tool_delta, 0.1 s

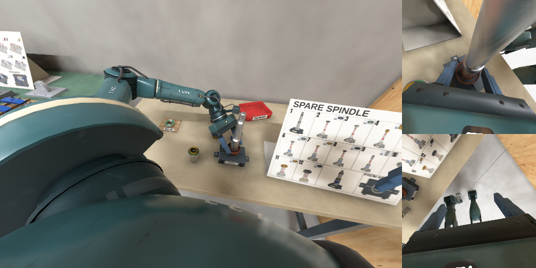R 365 231 57, 0 100 0, 69 0 -72, 110. L 134 427 343, 46 69 -55, -77 0 -64, 60. Base. Head 46 46. Camera 505, 0 72 69, 100 0 0

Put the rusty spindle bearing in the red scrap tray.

L500500500500500500465 B500500500
